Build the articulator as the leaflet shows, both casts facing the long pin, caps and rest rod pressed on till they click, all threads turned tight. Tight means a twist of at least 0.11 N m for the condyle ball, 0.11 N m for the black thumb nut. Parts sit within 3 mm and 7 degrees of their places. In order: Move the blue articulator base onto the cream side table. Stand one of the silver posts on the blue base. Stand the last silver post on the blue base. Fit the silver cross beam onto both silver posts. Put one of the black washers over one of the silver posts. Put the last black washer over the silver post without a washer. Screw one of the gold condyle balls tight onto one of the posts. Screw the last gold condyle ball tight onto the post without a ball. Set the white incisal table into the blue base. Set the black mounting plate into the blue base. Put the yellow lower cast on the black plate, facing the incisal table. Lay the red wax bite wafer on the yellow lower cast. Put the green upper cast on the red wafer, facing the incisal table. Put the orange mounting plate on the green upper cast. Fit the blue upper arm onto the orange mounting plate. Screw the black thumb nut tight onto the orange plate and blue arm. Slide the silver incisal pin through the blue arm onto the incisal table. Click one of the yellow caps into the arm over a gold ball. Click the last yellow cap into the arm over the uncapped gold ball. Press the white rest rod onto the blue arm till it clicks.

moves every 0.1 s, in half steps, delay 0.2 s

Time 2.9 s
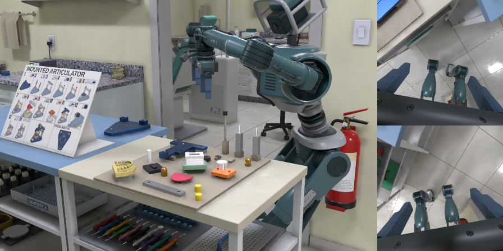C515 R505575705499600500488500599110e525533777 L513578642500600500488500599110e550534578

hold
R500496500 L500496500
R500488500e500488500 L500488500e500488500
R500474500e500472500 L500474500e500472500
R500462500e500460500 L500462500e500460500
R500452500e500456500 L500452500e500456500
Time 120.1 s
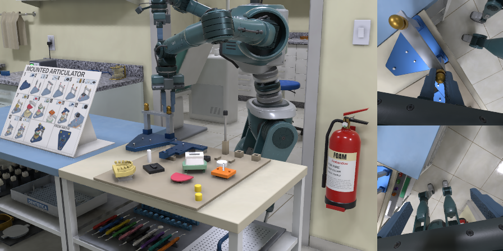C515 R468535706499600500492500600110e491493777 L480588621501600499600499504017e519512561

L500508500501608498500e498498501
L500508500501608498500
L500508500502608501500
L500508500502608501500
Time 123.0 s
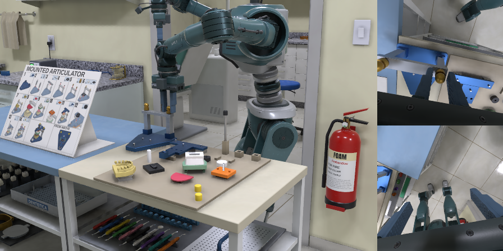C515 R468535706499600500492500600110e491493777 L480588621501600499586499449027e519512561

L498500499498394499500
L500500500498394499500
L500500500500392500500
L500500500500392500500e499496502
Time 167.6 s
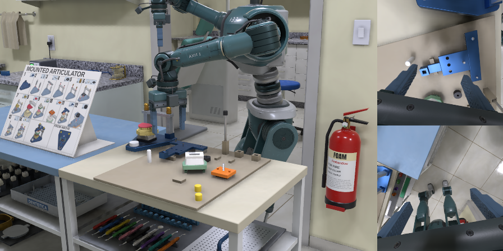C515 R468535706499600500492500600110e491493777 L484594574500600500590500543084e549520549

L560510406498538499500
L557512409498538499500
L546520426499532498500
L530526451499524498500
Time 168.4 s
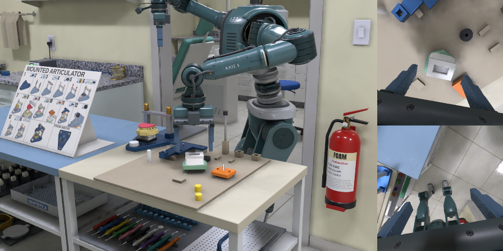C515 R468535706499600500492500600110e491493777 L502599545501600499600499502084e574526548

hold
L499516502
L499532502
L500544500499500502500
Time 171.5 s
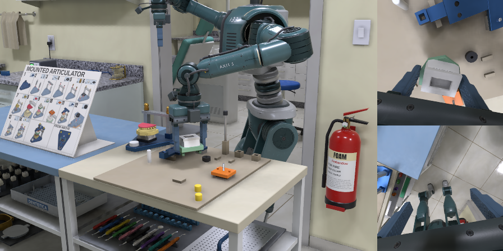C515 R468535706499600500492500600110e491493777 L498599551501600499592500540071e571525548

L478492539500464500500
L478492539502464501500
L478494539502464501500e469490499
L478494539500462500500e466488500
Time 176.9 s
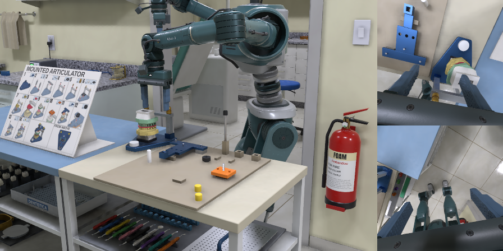C515 R468535706499600500492500600110e491492777 L472581600500600500417500555073e528513556

L567516412498502499500
L567516412
L567516412
L566516414501502498500
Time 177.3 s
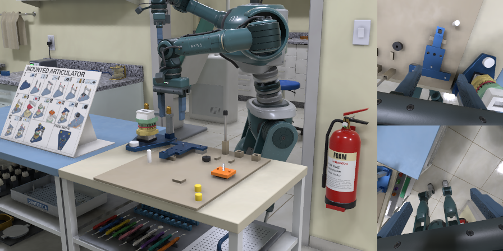C515 R468535706499600500492500600110e491492777 L486585581500600500417500556066e550518548

L567516412
L567516412
L565516411e583526517
L567516412e573528520
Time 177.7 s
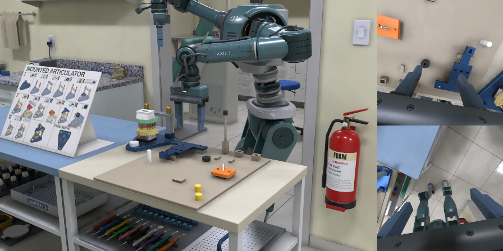C515 R468535706499600500492500600110e491492777 L501588562501600500418501557066e571524548

L564518413498502499500e561522521
L564528415e552514520
L557540423e539508516
L542548446e520502508
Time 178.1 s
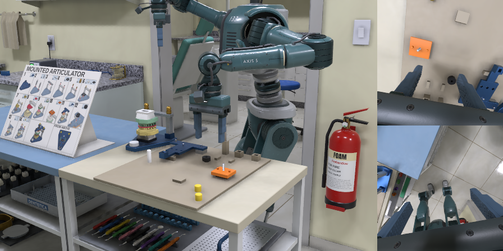C515 R468535706499600500492500600110e491492777 L515592543501600500418501558066e587530552

L522546469e504500501
L508530488e498500499
L503510497500500500500e500500500
L499500502e498500499
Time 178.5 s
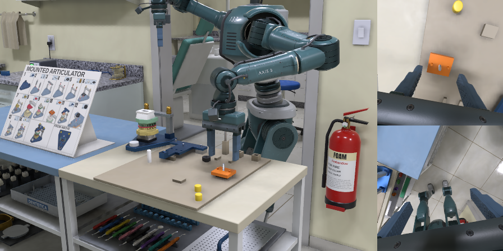C515 R468535706499600500492500600110e491492777 L523602533502600500418501558066e593531554

Le498500499
hold
L500502500
L498514499
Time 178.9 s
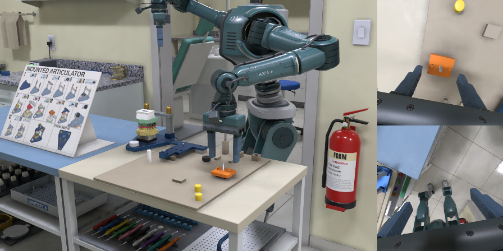C515 R468535706499600500492500600110e491492777 L523602533501600500419501558066e593531554

L498526501
L499536502
L500540500
L500534500
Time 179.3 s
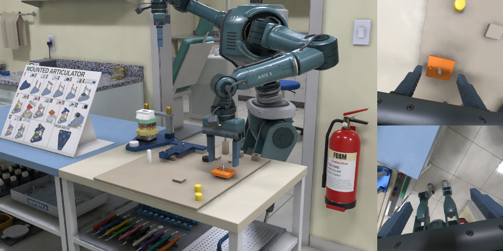C515 R468535706499600500492500600110e491492777 L523606534501600500419501558066e592530554

L500522500e494504498
L500510500e503510503
Re498506499 Le501504502
hold
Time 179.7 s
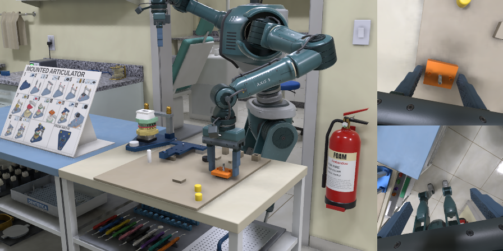C515 R468535706499600500492500600110e491492777 L523612533501600500419501558066e589530553

L500500500500500500460
L500498500499500502460
L500500500500500500460
L500500500500500500460
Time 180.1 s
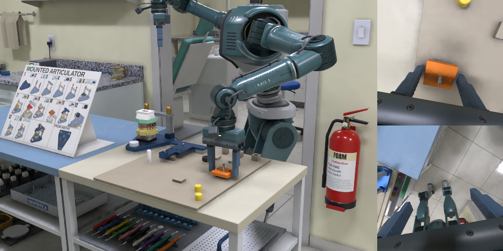C515 R468535706499600500492500600110e491493777 L523612533501600500419501558060e590531553

L500500500500500500490
L500500500500500500490
L500500500500500500490
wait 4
L499480502
L496456505
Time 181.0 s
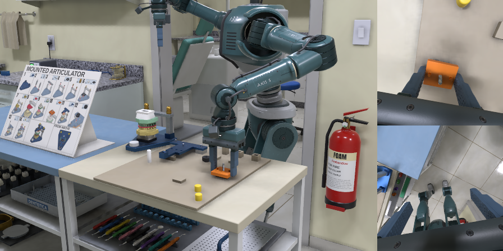C515 R468535706499600500492500600110e491493777 L523612534501600500419501558053e590531553

L483438522
L468432544
L451442563e474496490
L442458574e457496485
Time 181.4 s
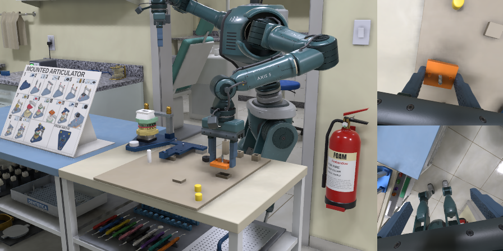C515 R468535706499600500492500600110e491493777 L521604535500600500418501558053e591530554

L437470581
L437476583
L434478584
L434478584
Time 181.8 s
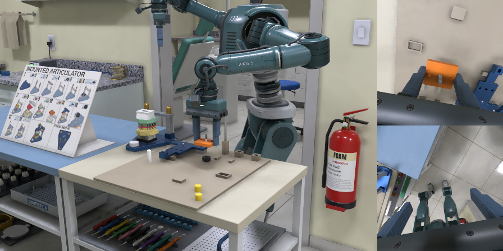C515 R468535706499600500492500600110e491493777 L509594550501600499418501558053e583529551

L434478584
L435478583
L437478583
L437478583
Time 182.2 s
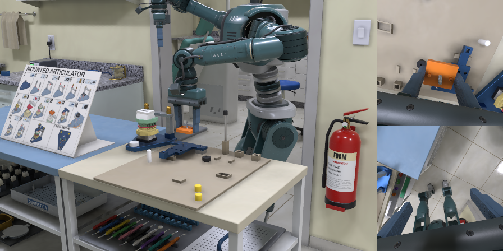C515 R468535706499600500492500600110e491493777 L495589569501600499418501558053e566523548

L435478583e400466518
L435478583e403464524
L435476583e401466535
L437478583e409472539
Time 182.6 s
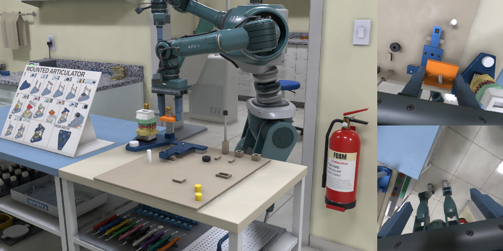C515 R468535706499600500492500600110e491493777 L481585586501600499418501558053e545517550

L435480583e411478546
L438484579e415482551
L451498564e434490545
L466510544
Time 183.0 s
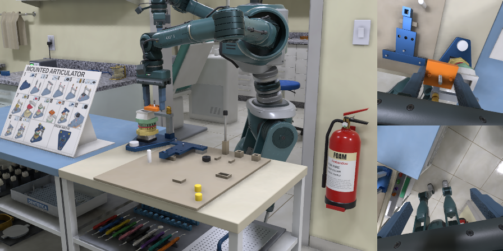C515 R468535706499600500492500600110e491493777 L467580604500600499418501558053e524510558

L483512520
hold
L500500500
hold
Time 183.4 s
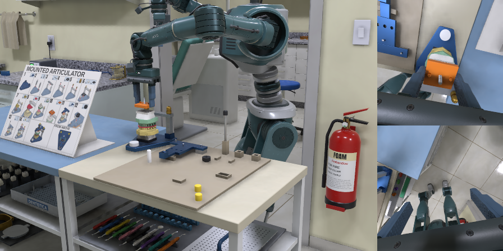C515 R468535706499600500492500600110e491493777 L459581614500600499418501558053e514509566

L500500500500498500500
L502504501
L502510501
L502512499
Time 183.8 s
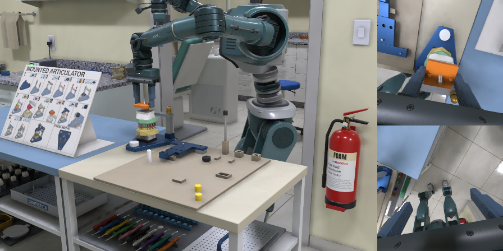C515 R468535706499600500492500600110e491493777 L459581614500600500418500557053e514509565

L501512498
L500512500
L500512500
hold
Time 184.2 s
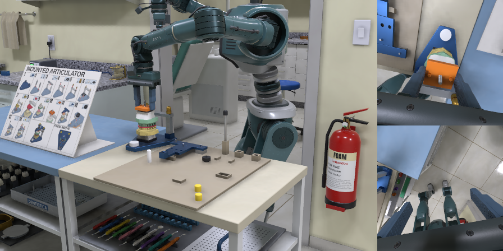C515 R468535706499600500492500600110e491493777 L460584614500600500418500557053e514510565

hold
L500502500500500500510
hold
hold
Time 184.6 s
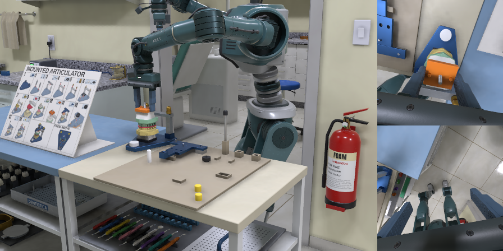C515 R468535706499600500492500600110e491493777 L460585614500600499418500557053e514511565

hold
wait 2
L500476500
L502452499
L514434488
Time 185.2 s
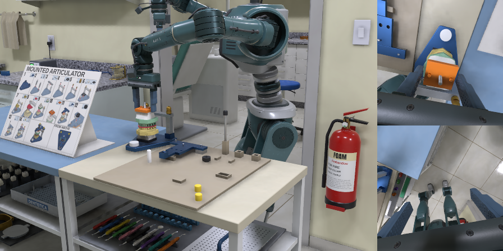C515 R468535706499600500492500600110e491493777 L460585614500600499418500557063e513511565

L532438472
L550478455e560494462
L564526442
L569552440
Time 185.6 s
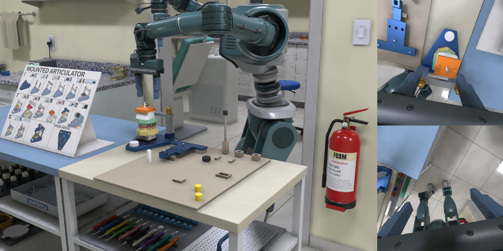C515 R468535706499600500492500600110e491493777 L464572611499600500418500557063e519508562

L568560441500502500505
L566564441
L564566442
L558572447
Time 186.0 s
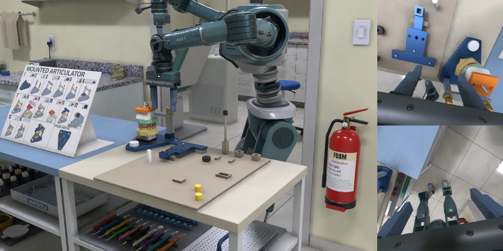C515 R468535706499600500492500600110e491493777 L479583598499600500418500558068e535513553

L551576455
L534568471
L517554486
L506530494
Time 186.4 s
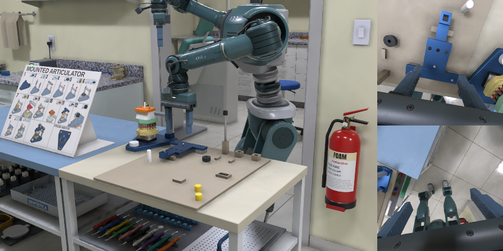C515 R468535706499600500492500600110e491493777 L491599587500600500418500558068e550520548

L502510499
hold
hold
L498518499501500498500
L498534499
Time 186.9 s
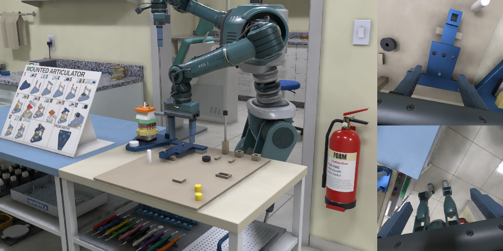C515 R468535706499600500492500600110e491493777 L492604586500600500419500558068e551522548

L500536500
L500528500
hold
L500504500
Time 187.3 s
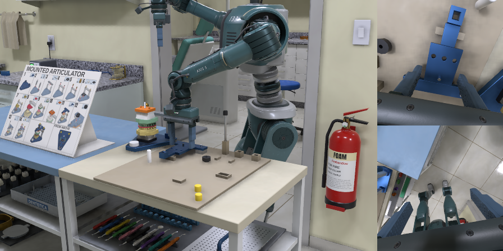C515 R468535706499600500492500600110e491493777 L492610586501600500419501558068e549522549

hold
L500500500500500500460
L500500500500500500460
L500500500500500500460
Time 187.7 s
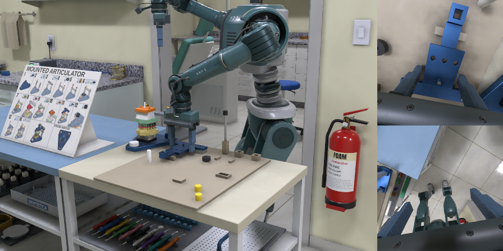C515 R468535706499600500492500600110e491493777 L492612586501600500419501558068e548523549

L500500500500500500460
L500500500500500500490
L500500500500500500490
L500500500500500500490
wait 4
L500480500
L500454500
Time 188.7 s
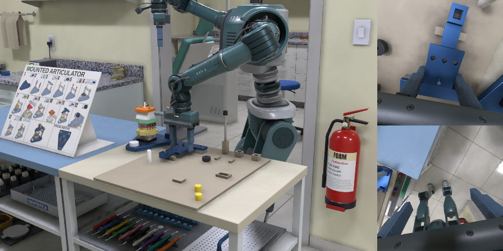C515 R468535706499600500492500600110e491493777 L492612586501600500419501558056e548523549

L500424500
L500406500
L499398502
L493398508
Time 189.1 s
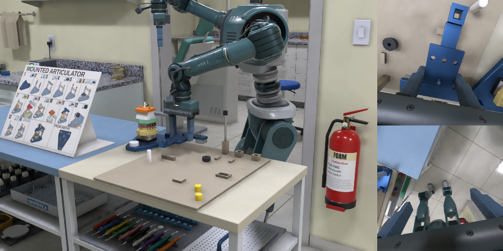C515 R468535706499600500492500600110e491493777 L492600586500600500418500558056e552522548

L480408525
L466420544
L450444562e419462517
L440466574
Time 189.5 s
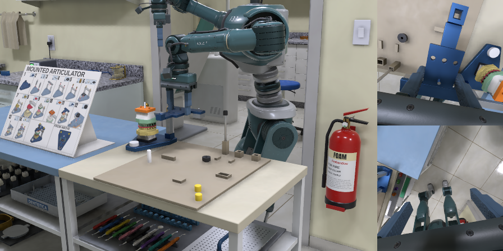C515 R468535706499600500492500600110e491493777 L489580589500600500418500558056e553519548

L436482579
L436488579
L436492579
L439498575
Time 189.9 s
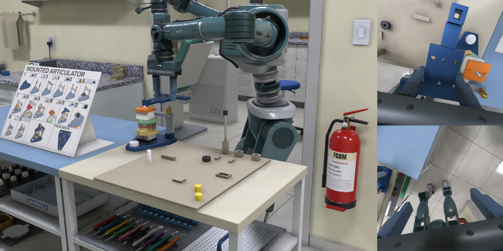C515 R468535706499600500492500600110e491493777 L476573605501600500418501558056e534512553

L452508561
L469516539e460498529
L485512516e480494517
L496504505e494498505
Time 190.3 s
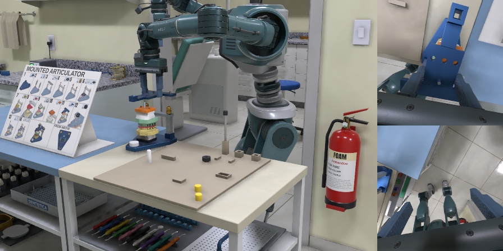C515 R468535706499600500492500600110e491493777 L465574619501600500418501558056e516509564

Le500502500
hold
L500500500
L500504500500498500500
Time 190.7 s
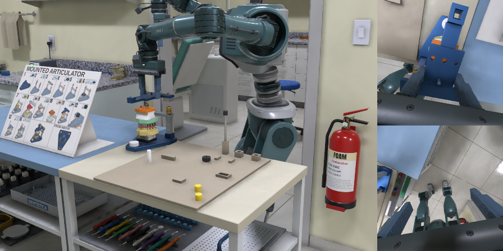C515 R468536706499600500492500600110e491493777 L464575621500600500418500558056e514509566

L501508498
L501512498
L500512500
L499512502
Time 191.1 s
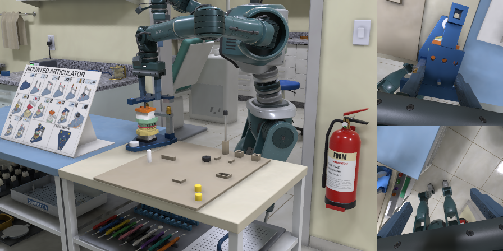C515 R468535706499600500492500600110e491493777 L464576620500600500418500557056e514510566

L500512500
L500516500
L500516500
L500516500
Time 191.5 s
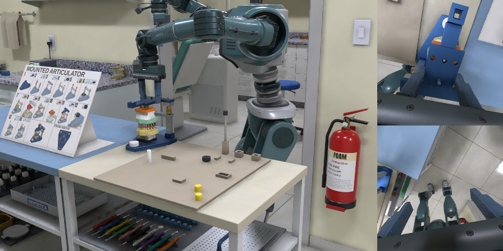C515 R468535706499600500492500600110e491493777 L464579621500600500418500557056e513511566

L500514500
hold
hold
hold
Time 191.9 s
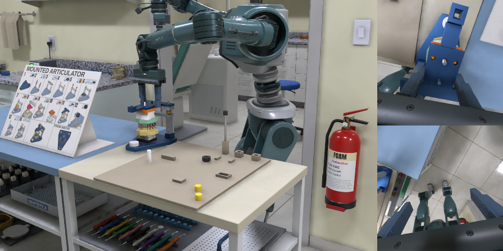C515 R468535706499600500492500600110e491493777 L464583621500600500418500557056e513513566

L500502500500500500510
hold
hold
hold
hold
